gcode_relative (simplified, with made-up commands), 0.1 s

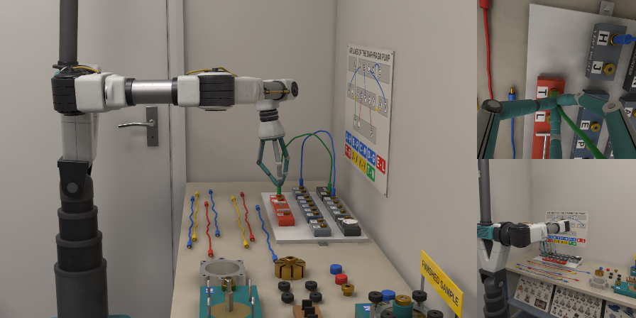R 636 11 79, 15 -7 -99, 89 -43 16, 0, tips 0 -6 197, 7 1 200, -6 2 200. Base. Camera 351 -1933 583, 8 97 -21, 100 -8 0

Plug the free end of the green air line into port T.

G91 G1 X-0.3 Y-0.1 Z0.2 A0.0 B0.0 C0.0 S45.1
M100 (thumb) 0.0 1.0 -0.5
M100 (index) -1.0 -0.6 -0.9
M100 (middle) 1.0 -0.6 -0.9
